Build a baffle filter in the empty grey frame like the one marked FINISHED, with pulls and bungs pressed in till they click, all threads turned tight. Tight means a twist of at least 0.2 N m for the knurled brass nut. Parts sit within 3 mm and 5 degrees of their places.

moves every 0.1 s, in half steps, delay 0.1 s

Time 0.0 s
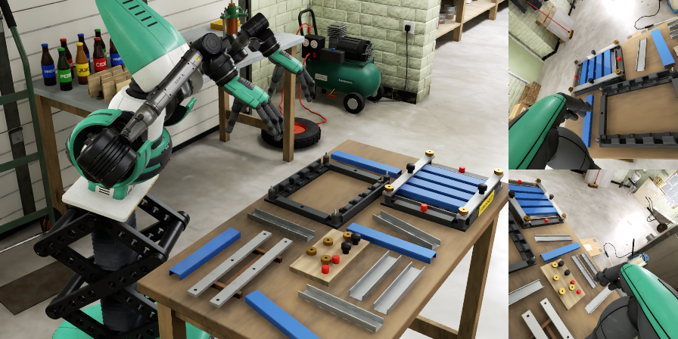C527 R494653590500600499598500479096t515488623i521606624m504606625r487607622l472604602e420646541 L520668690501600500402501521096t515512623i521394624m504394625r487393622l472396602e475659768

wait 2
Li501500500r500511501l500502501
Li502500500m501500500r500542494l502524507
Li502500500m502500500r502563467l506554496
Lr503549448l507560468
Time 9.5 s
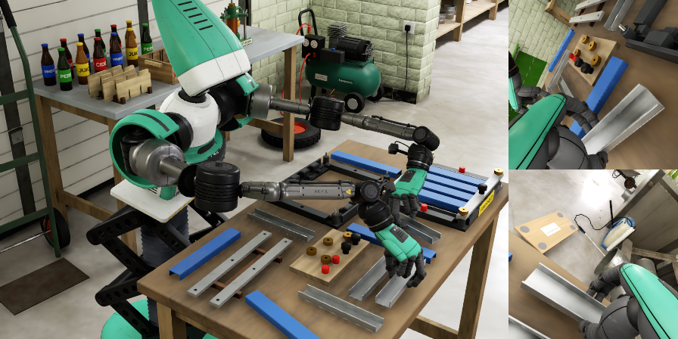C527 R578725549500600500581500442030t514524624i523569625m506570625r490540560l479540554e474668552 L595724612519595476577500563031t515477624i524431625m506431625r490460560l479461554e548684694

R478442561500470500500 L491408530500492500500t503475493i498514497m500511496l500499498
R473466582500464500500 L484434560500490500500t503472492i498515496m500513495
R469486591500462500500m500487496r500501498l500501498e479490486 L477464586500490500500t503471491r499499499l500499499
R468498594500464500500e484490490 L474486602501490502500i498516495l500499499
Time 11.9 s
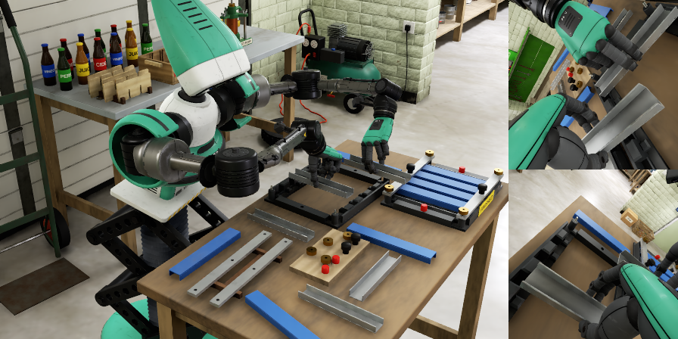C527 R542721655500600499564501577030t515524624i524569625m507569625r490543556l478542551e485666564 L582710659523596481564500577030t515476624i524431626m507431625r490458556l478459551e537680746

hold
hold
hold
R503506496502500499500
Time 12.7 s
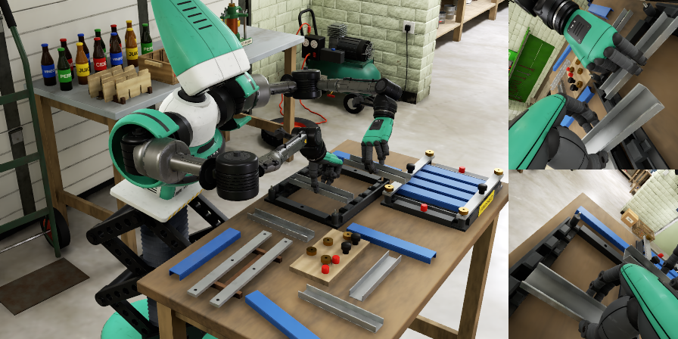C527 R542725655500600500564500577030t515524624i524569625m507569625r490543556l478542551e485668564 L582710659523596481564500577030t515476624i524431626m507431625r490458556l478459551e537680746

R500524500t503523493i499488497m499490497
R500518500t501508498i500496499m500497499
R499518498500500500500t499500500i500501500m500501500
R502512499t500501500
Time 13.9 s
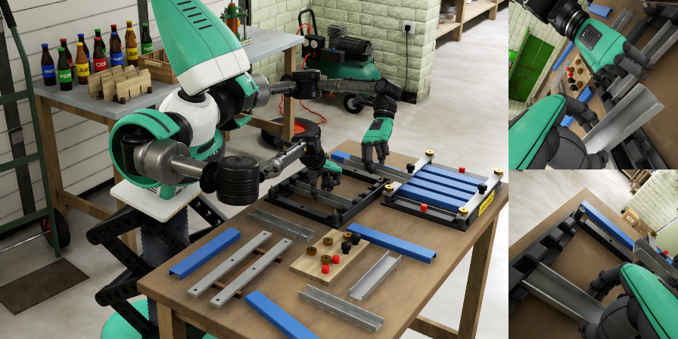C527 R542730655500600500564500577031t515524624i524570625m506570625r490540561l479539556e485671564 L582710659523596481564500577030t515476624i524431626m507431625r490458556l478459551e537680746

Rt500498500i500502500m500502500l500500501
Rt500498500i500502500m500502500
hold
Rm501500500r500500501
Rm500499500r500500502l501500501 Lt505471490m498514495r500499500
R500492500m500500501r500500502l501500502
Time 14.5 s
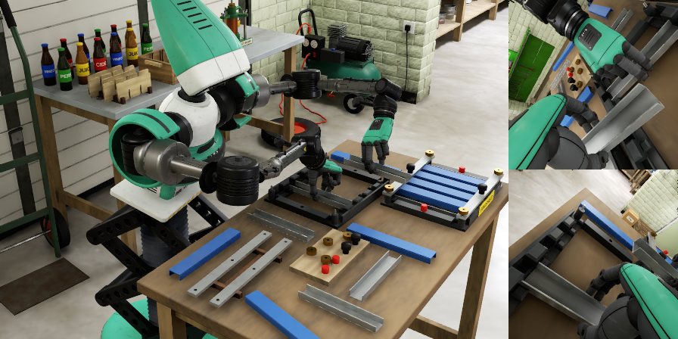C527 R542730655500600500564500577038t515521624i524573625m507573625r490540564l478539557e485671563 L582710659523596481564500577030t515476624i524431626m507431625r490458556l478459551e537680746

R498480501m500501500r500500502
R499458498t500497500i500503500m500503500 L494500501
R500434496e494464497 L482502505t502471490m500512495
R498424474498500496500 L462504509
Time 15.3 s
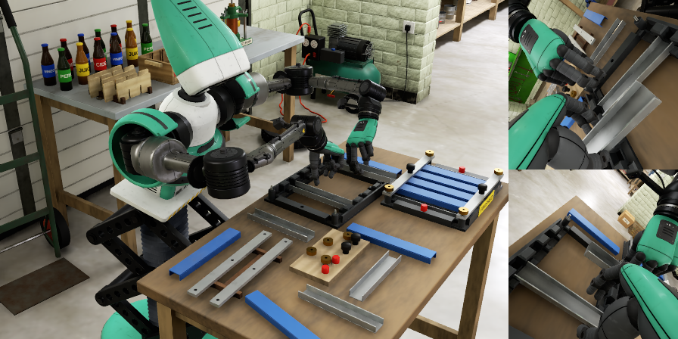C527 R542712640504600497563499577043t515518624i524576625m507576625r490540566l479539559e474664552 L567713662524595481564500577030t518476624i524431626m505432625r490457556l478459551e527678758

R498500388495500496500e435506448 L415528519
R498500388495500496500e432512452 L438532515
R498500388495498496500e437514461 L470530507
R498500388495498496500e438512467 L492520502
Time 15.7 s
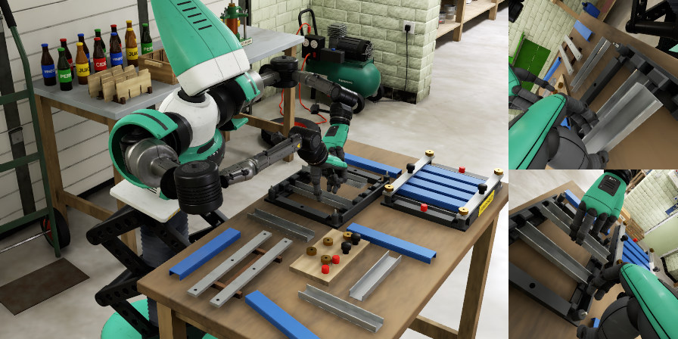C527 R541712619507600495563499577043t515518624i524576625m507576625r490540566l479539559e463666544 L552719665524595481563499577030t516476624i524431626m505431625r490457556l478459551e520675764

R498502388495500494500 L498510501
R498500388495500494500
R496500389494500497500
R496500389494500497500
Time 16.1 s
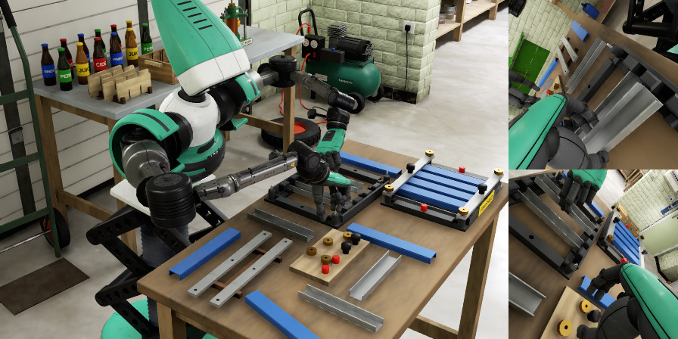C527 R541712594512599492563499578043t515518624i524576625m507576625r490540566l479539559e450669537 L551722666524595481564500577030t516476624i524431626m505431625r490457556l478459551e519675765

R499500390495500494500e458506488
R497500391495500494500e464502492
R496500389495500496500e472504494
R498498388495500496500e473504496
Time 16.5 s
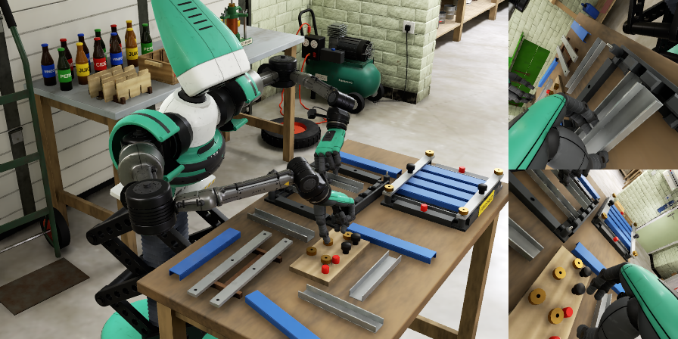C527 R540712570516598488562500578043t515518624i524576625m507576625r490540566l479539559e440671535 L551722665524595481564500577030t516476624i524431626m505431625r490457556l478459551e519675765

R496502389495500496500
R497506391495498494500
R497514391493500495500
R498532411494500497500 Lt501472490
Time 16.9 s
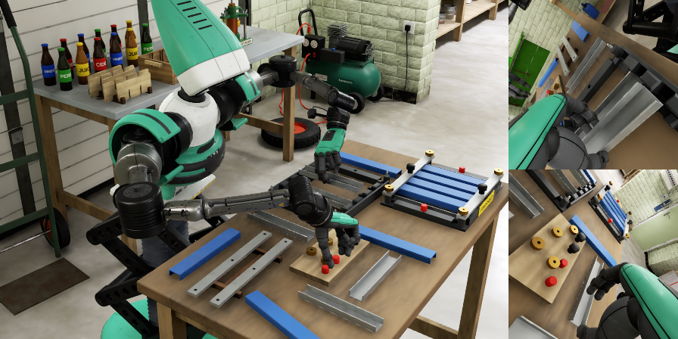C527 R540712546519597485562499579043t515518624i524576625m507576625r490540566l479539559e436673534 L551721666524595481564500577030t516476624i524431626m505431625r490457556l478459551e519675765

R498558445495500496500
R499564473e496516500
R499548489e496508500
R499524498
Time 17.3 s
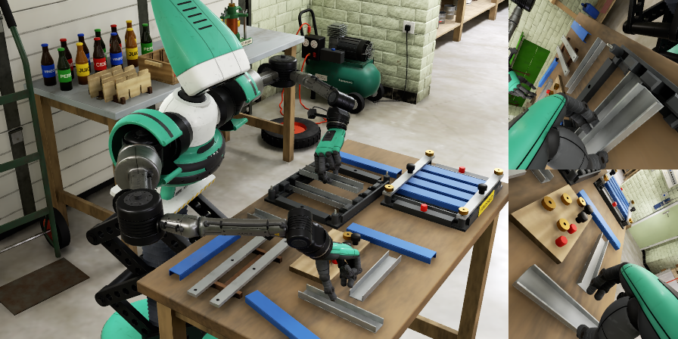C527 R540723532522596483562500579043t515518624i524576625m507576625r490540566l479539559e436676534 L551722665524595481564500577030t515476624i524431626m505431625r490457556l478459551e519675765

hold
hold
hold
hold
R502504504497500499500 L499506498501500502500
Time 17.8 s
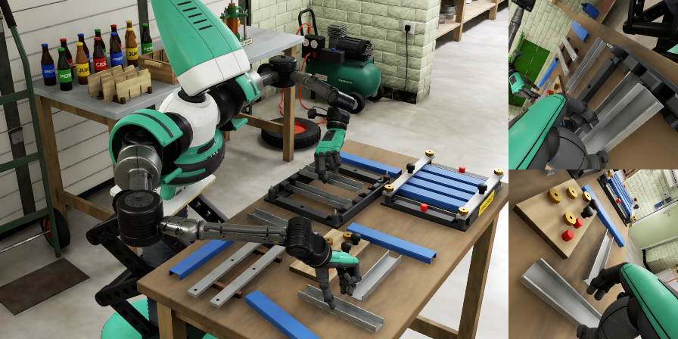C527 R540726531522596482562500579043t515518624i524576625m507576625r490540566l479539559e436677534 L551721665524595481564500577030t515476624i524431626m505431625r490457556l478459551e519675765

R503510505 L499512498
R502520504 L500518500501500502500
R499526503t500503500i500497500m500497500 L500518500
R498522501t500506500i500495500m500495500 L499514498
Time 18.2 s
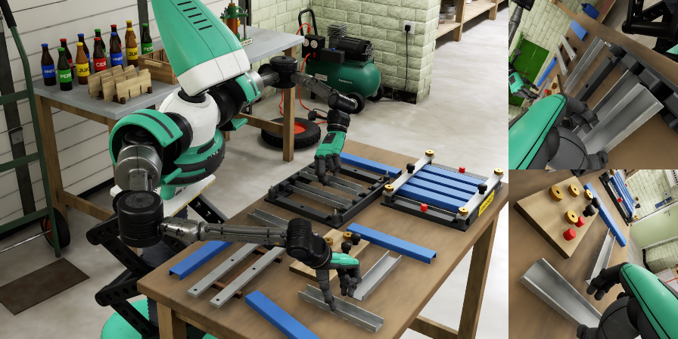C527 R540729532523596481562501579043t515518624i524576625m507576625r490540566l479539559e436678534 L551724665523596482564500577030t515476624i524431625m505431625r490457556l478459551e519676764

R499514498i500495500m500495500 L500510500t501478494i499512497m500509497
R499508498t500504500i500495500m500495500 L498510501t500492499i500504499m500503499
Rt500499500i500498500m499500500 L498510501t500501500i500499500m500499500
Rt501510498i499495499m500496499r500500499l500500499
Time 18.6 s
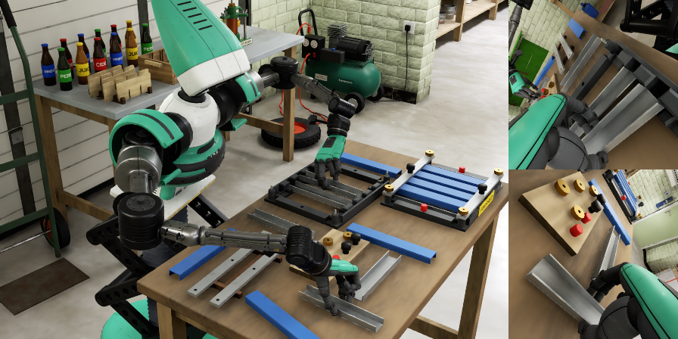C527 R540732532523596481562501579034t515522624i524571625m507571625r490540566l479539559e436679534 L551727665522596482564500577031t515477624i524431626m506431625r490457556l478459551e520676764

Rt502522494i499491498m500491497r500500497l500500498
Rt503530490i498487496m500487495l501500497 Lm500501500
Rt503528491m499487495r500500497 Lt501490499i499505499m500504499r500503509l501502508
Rt503528491i498485496m499485495r500500497l501501497 L500500500t502480495i499511497m500509497r500502507l501502506
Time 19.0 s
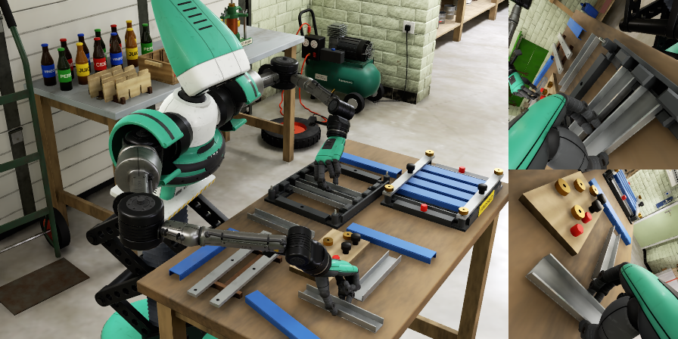C527 R540732532523596481562501579031t515524624i524570625m507570625r490540563l479539557e436679534 L551728665522596482564500577034t515479624i524430626m506430625r490457556l478459551e520676764

Lt503471491i498516495m500513495r500500502l500500502
Rr500500497l500500498 Lt502475492i498514496m500509497r500500497l501500498
Rt503529490l500500498 Lt502481495i499512497m500507498r500500497l501499498
R501496502r500501497l500501498 Lt503485496i499509498m500505498l500500498
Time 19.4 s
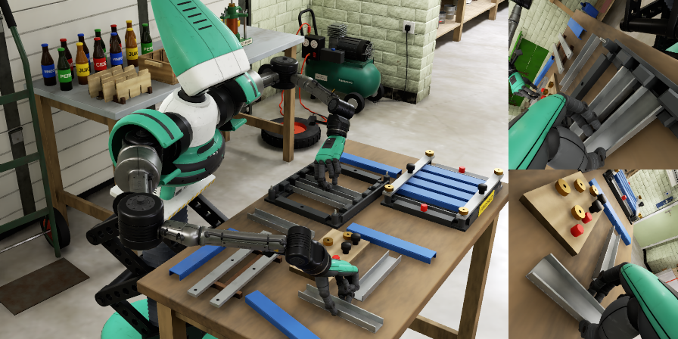C527 R540732532523596481562501579030t515524624i523569625m506569625r490540560l479540554e436679534 L551727665523596482563500577024t514472623i523432625m506434624r490459561l479460555e520676764

R501488502 Lt502491498i499506499m500502499r500499500l500499500
R500472500 L501504502t501501500i500499500m500497501r500501504l501501502
R500446500r500501499l500501499 Lt501507501i500495500m501493501r500501505l501502503
R499422503 L501502502t501509501i500495500m501492501r500500504l501502503
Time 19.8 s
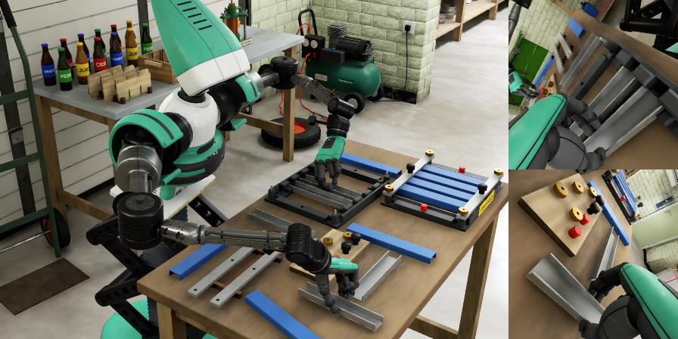C527 R540729532522596481562501579030t515524624i523570625m506570625r490541557l479541552e435677534 L551727665523596482563500577025t514472623i524430625m506433624r490459562l479460556e520676764

R494408510e493468499 L501492502t502510502i500496500m500495501r500500502l500500502
R486406521r499501499 L500476500t502509501r500500502
R466428547 L496446497501500502500t500505500i500497500m500497500l500500501
R447460571500502500500 L490428489502500504500t500502500l500500501
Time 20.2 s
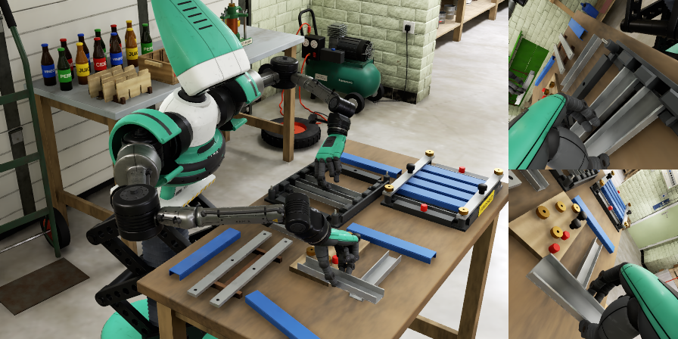C527 R538712534523595481562501579030t515524624i523570625m506570625r490542557l478541551e434673534 L551725665523596482563500577041t515482625i524426625m506426625r490460565l479461558e520676764

R437482583 L473430465505500506500
R436496585502500499500 L452444439506500508500t500499500e551506455
R436502585 L440470423507500510500
R436502585 L434490417507498510500
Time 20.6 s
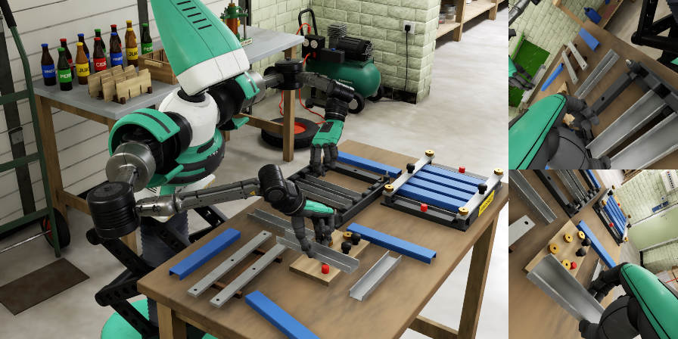C527 R526706551523595480563501578030t515524624i523570625m506570625r490542556l478542551e421672534 L545711658518597485564500577045t515483624i524424625m506423625r490460566l479461559e526676759

R442504578503502501500 L430498415507498510500
R449508567 L430498415507500510500
R467512544 L432498414507500510500e553506407
R484516522 L432502414506498511500e544500403
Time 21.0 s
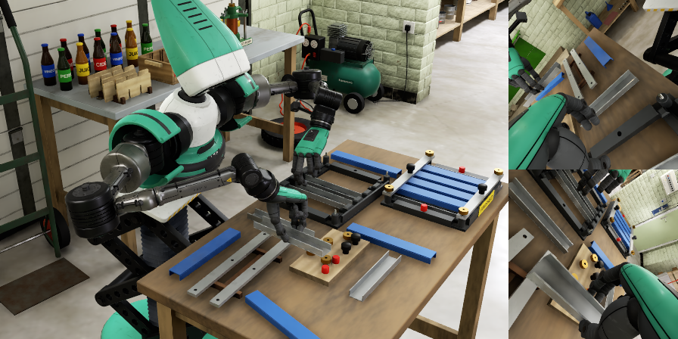C527 R513707568523595480564500577030t515524624i523570625m506570625r490542556l478542551e410672535 L530710640511599491563500578044t515483624i524424625m506423625r490460566l479461559e540680742

R495510507 L433510415506498511500e537504402
L437522422507500510500e527510405
L455546444506500508500e514520432
L474562468503500505500e502528465
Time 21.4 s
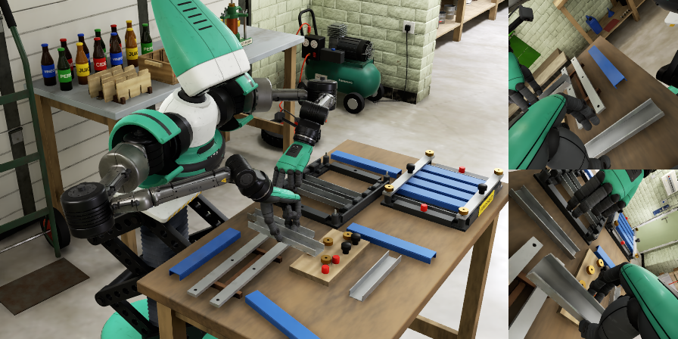C527 R511710571523595481564500577030t515524624i523570625m506570625r490542556l478542551e408673535 L515712622503600498563500578044t515483624i524424625m506423625r490460566l479461559e548681720

L489558488500498504500e497528490
R501498502 L498536496
L501518502
hold
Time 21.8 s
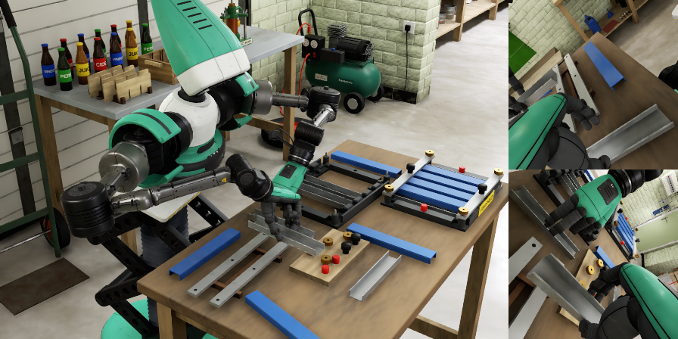C527 R511710571523595481563500577030t515524624i523570625m506570625r490542556l478542551e408672535 L512723618500600499562500578044t515483624i524424625m506423625r490460566l479461559e548685716

hold
hold
Rt502528490r500501499 L502508504500502500500
L501518506
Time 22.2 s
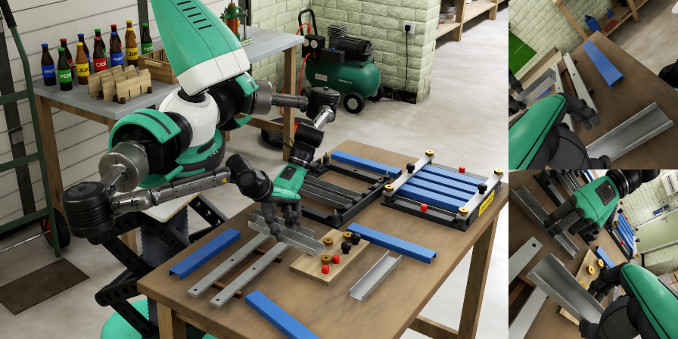C527 R511710571523595481563500577030t515524624i523570625m506570625r490542556l478542551e408672535 L512724618500600499562501578044t515483624i524424625m506423625r490460566l479461559e548686716

L500524504
L499526503t500497500i500503500m500503500
L500524500t500495500i500505500m500508500
L500516500i500505500m500505500
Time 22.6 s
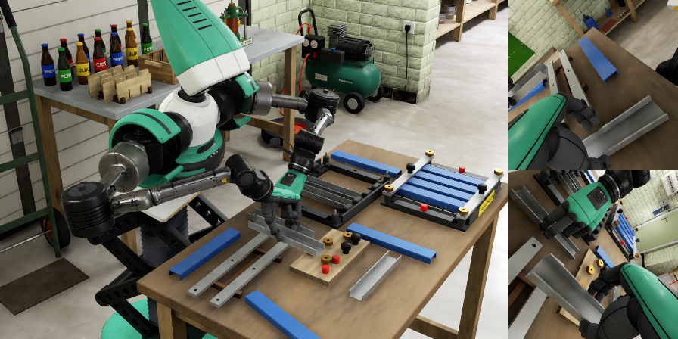C527 R511710571523595481563500577030t514525624i523570625m506570625r490543556l478542551e408672535 L512730619500600499563501578041t515481624i524425625m506425625r490460566l479461559e547688717

Lt499496500i500505500m500505500
L500502500t499496500i500505500m500504500
Lt500495499i500502499m500502499
Lt502483496i499506498m500507497r500500497l500499498
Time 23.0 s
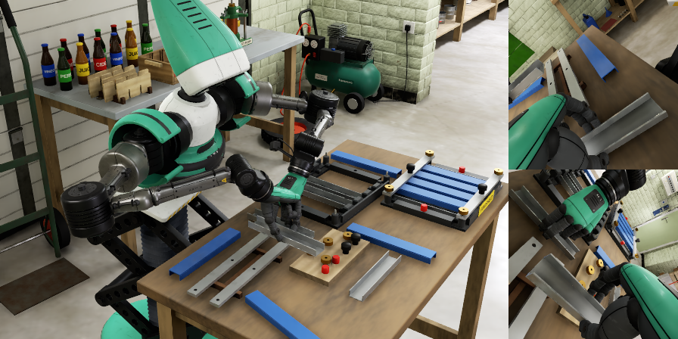C527 R511710571523595481563500577030t514525624i523570625m506570625r490543556l478542551e408672535 L512731618500600499563501578033t515479625i524431626m506431625r490460566l479461559e547689717

Lt503473492i499511497m499511496l501500497
L498498501t503472491i498513497m499513495r500500497l501499497
L498488501t503471491i498515497m499515495r500500497l501499498
L500474500i498515496r500500497l501499498
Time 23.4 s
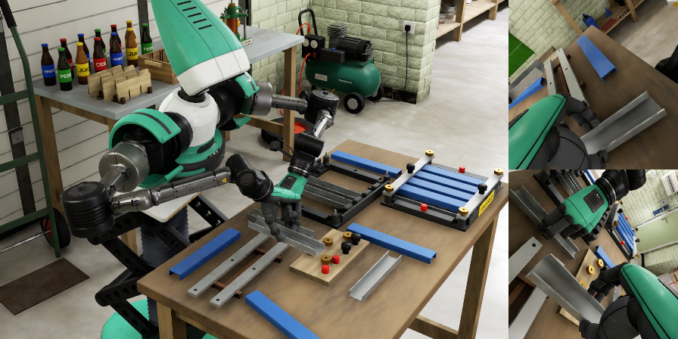C527 R511710571523596481563500577030t514525624i523570625m506570625r490543556l478542551e408672535 L512731618500600499563501578030t516476624i523430625m506431625r490460563l479460556e547689717

L504454503r500500497l500500498
L508438511r500500497l500500498
L526436532e501468531
L545450556t502471490i499514496r500499497l500499498e491472557
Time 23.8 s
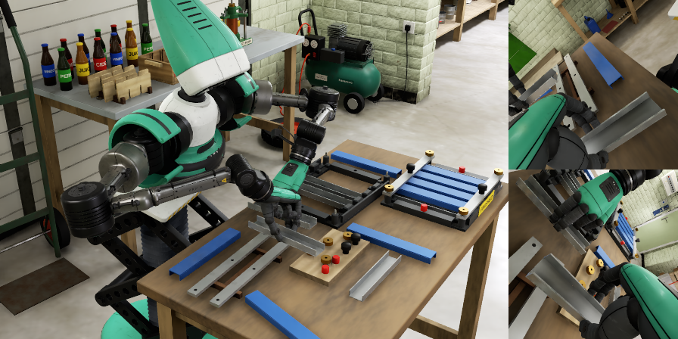C527 R511710570523595481563500577030t514525624i523570625m506570625r490543556l478542551e408672535 L513721620500600499563501578030t516476624i523431625m506431625r490460559l479460553e548686718

L559472570e482486573
L565488577e473492577
L564498579r499499499l500499499e469494575
L564500579e466492570
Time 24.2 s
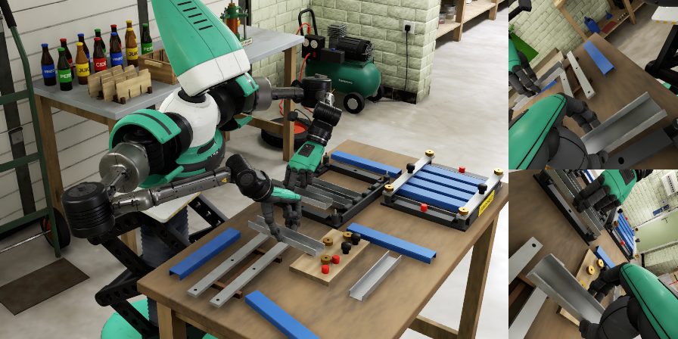C527 R511709571523595481563500577030t514525624i523570625m506570625r490543556l478542551e408673535 L526715635501600498563501578030t515476624i523431625m506431625r490459557l478459552e544682733

L566502578e465494563
L566500578503502501500r500499499e467490553
L566500578
L566500578
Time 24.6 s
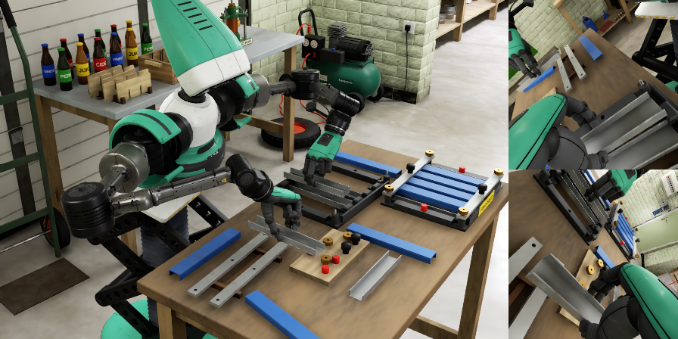C527 R511710571523595481563500577030t514525624i523570625m506570625r490543556l478542551e408673535 L540715653500600499563501577030t515476624i523431625m506431625r490458556l478458551e536680747

L566500578
L563502578
L556510568
L544518554
